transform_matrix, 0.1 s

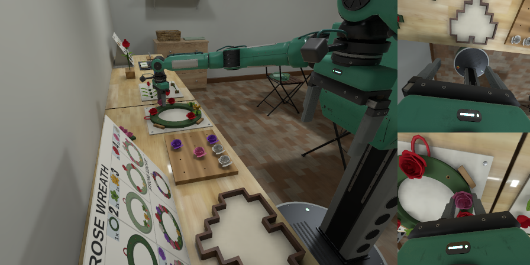R 663 -660 48, 1 0 -100, 37 -93 0, 39. L 409 198 326, 0 0 -100, 0 -100 0, 110. Camera 715 477 520, -19 -84 -51, -98 22 1
right matrix: 0.928 0.373 0.005 0.663 0.373 -0.928 0.000 -0.660 0.005 0.002 -1.000 0.048; gripper: 0.039
left matrix: 1.000 0.000 -0.002 0.409 0.000 -1.000 0.002 0.198 -0.002 -0.002 -1.000 0.326; gripper: 0.110

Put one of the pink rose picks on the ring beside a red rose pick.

right matrix: 0.928 0.373 0.005 0.664 0.373 -0.928 0.000 -0.660 0.005 0.002 -1.000 0.048; gripper: 0.049
left matrix: 1.000 0.000 -0.002 0.409 0.000 -1.000 0.001 0.198 -0.002 -0.001 -1.000 0.326
